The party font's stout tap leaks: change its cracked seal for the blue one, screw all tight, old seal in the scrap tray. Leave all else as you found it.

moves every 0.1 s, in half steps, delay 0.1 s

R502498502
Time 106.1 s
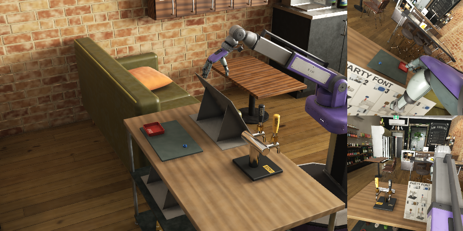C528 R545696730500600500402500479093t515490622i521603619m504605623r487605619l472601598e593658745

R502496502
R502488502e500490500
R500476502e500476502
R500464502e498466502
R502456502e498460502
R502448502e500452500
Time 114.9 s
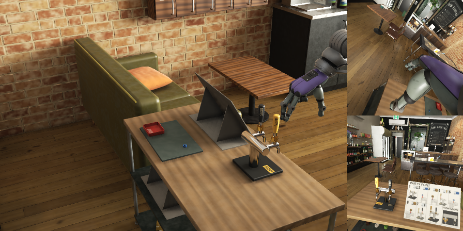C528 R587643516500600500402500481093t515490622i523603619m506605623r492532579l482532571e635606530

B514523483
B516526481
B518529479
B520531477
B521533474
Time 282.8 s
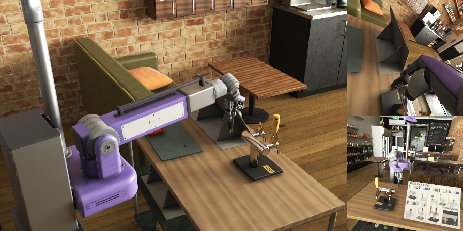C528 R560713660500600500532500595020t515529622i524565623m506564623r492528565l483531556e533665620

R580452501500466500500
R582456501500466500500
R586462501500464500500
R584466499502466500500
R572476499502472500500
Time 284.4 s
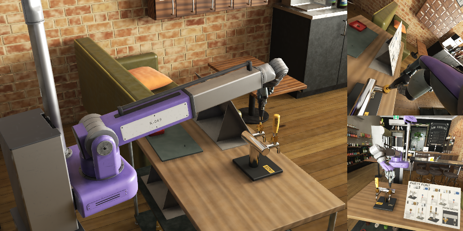C528 R590703661500600500489500599020t515529622i524565623m506564623r492528565l483531556e574657624

hold
R498500498
hold
hold
R500498498
R500502498
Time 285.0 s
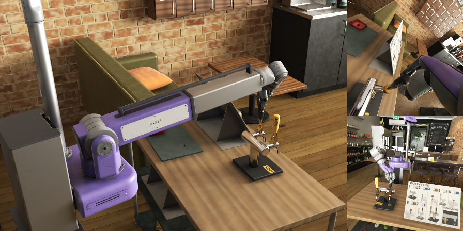C528 R590706662500600500489500599020t515529622i524565623m506564623r492528565l483531556e574659624

R500504498
R498506498
R498506498
R498506498
R498506498t500511497r500501498
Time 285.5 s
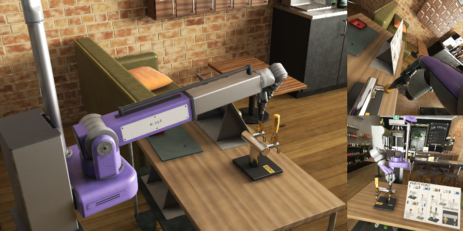C528 R590708662500600500489500599020t515529622i524565623m506564623r492528565l483531556e574661624

R498506498
R500506498
R498496498
hold
hold
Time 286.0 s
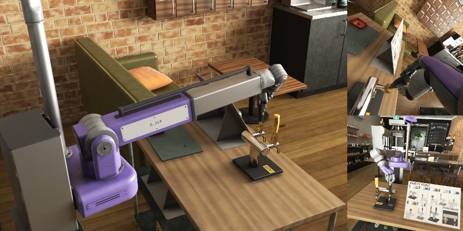C528 R590709662500600500489500599020t514529622i524564623m506563622r493529564l483531556e574661624

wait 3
R498498500500502500500t501514495i499494498m499495498
R498498500500512500500t502517494i499492498m499494497
R498498498500538500500t502518494
R500498498500566500500m500494498
R498498498500588498500i499492498
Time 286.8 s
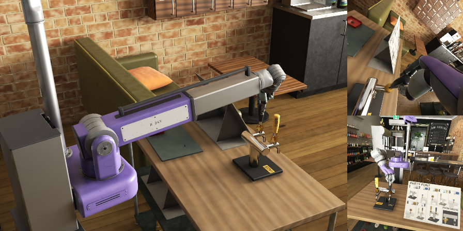C528 R590709661499600500508500600019t514529622i524564623m505563622r493529564l483531556e567661623

R498498500500604498500
R498498498500612498500
R498498500500612498500
R498498500500612498500
R498498500500614498500
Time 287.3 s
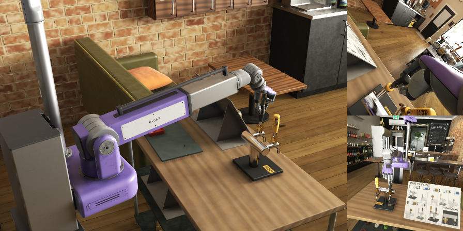C528 R590709661499600500586501552019t513530622i524563623m506564622r493529564l483531556e546661632

R498498500498612498500t505517494m500493497
R498498500498612498500
R498498500498614498500
R500498500498612500500
R500498500498614500500
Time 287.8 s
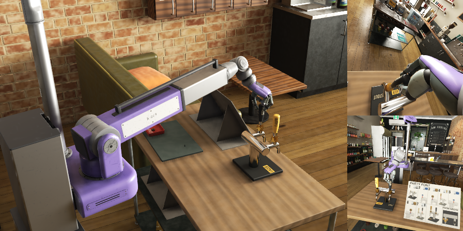C528 R590709661500600501589501454019t514530621i525564623m506564622r493529564l483531556e546661657

R500498500498610500500
R500498500498598500500
R500498500498582502500
R500498498498550502500t505516495i498490498
hold
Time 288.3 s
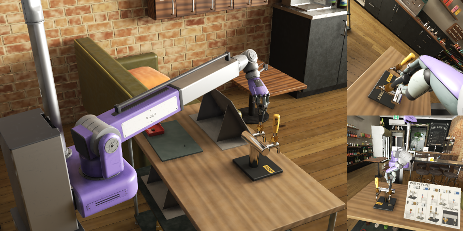C528 R590709662500600500524500403019t514530621i525564623m506564622r493529564l483531556e561661671

hold
R500498498
hold
Rt502508498i499495499m500496499r500500499
R500496498t500499500i500499500m500499500r500500499
R500496500500482500500i500501500m500501500r499500500
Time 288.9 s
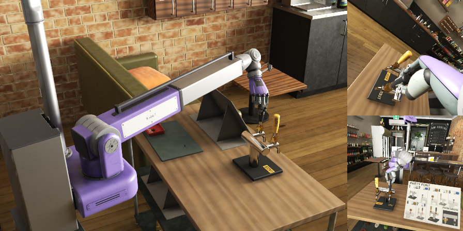C528 R590709661500600500520500402021t514529622i525565623m506565623r493529564l483531556e561661672

R500496498502452500500r499500500
R500496498502424500500t500499500i500501500m500501500r500500499
R498496498500404500500r500500499
R498498498500392498500t500495500i500505500m500505500r500500501l500500501
R498498496502386498500t500496500m500505500r500501505l500500502
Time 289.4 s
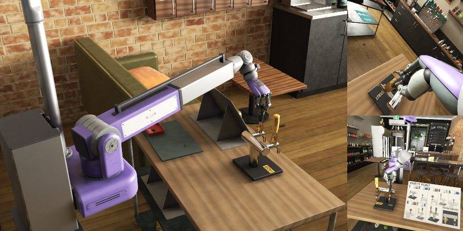C528 R590709662499600499579500439026t514527622i525568623m506568623r492528565l483531557e547661660

R498496496502386498500i499504500r499501505l499500507
R498496496502386498500r499503507l499500510
R498496496504386500500m501500500r499502508l500501506
R500496496504388500500t501500500r500501507l501500506
R500496496504386500500l500500504
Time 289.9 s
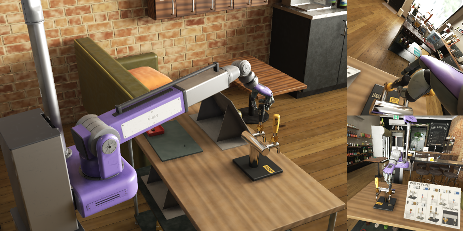C528 R590709662499600499593501536033t515524622i524571623m507572623r491531576l482531566e545661635

R500496496504386500500l500501504
R500496496504386500500l500501502
R500496498504388500500l500501502
R500496498502392502500t500503500i500493500m500496500
R500496498502406502500t500505500i500492499m500494500
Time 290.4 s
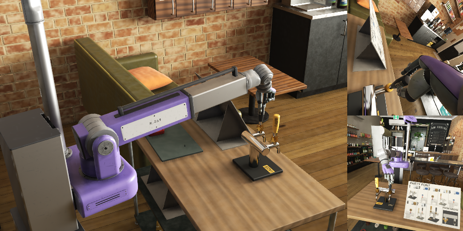C528 R590709662501600499519501598031t515525622i524570624m507571623r492531578l482532570e565661623

R500496496502434502500
R500498498502468504500t499500500m500499500
Rt500505499i499496500m499498499r500500499l501500500
R498498498500502502500t501513496i499492499m499495498r500499496l501499497
R498496496500520500500t501511496i499494499l502499496
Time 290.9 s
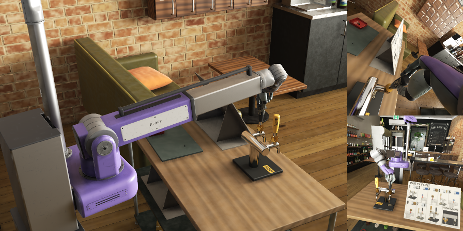C528 R590709662500600500490500599021t515528622i523564623m506564622r492531577l482532569e574661624

R498496498500546500500t501512497i499492499m500495499r500499496l502499496
R498498498500574500500t502513496i499491498m500495498r500499496l502499496
R498498498500596500500t502516495i499491498m500494498r500499496l501499496
R498498498500610498500t503518494i498490497m500494497r500499496l501499496
R498498498500614498500t504520493i498489497m500492497r500499496l501500497
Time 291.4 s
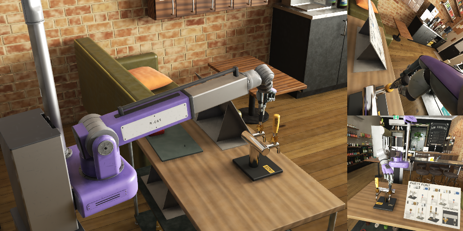C528 R590709662499600500547501588020t514529621i524563623m506563622r492529572l484530563e561661623

R498498498500614498500t505520493i498488497r500499496l500500498
R498498498500614498500r500499496l500500498
R498498500498612498500r500499496
R498498500498614498500
R498498500498614498500t505520493r500500497l500501499
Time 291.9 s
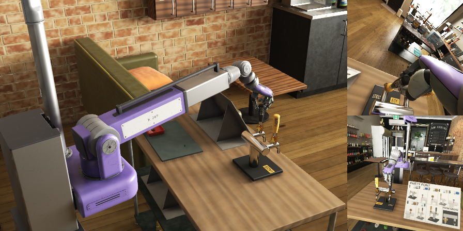C528 R590709661499600501600501495019t514529621i524562623m506563622r492528567l484530559e542661643

R498498500498614500500
R498498500498614500500
R498498500498614500500
R498498500498608502500t506520493r499501498l501501500
R498498500498594502500
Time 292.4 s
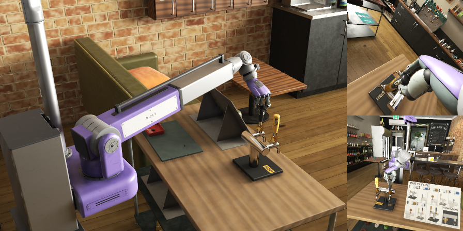C528 R590709661501600501548501412019t514529622i524562623m506564622r492528565l483531557e554661667

R498498500498566502500
R498498500498532502500
hold
hold
R498498498500500500500
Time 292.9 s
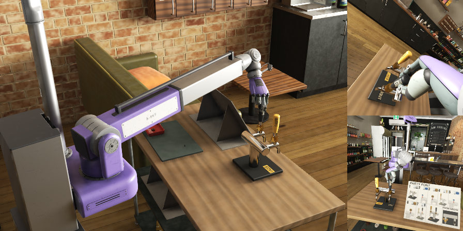C528 R590709661501600500520500402019t515529622i525563623m506564622r492529565l483531557e561661671

hold
Rt507520493i497487497r500500498
hold
hold
hold
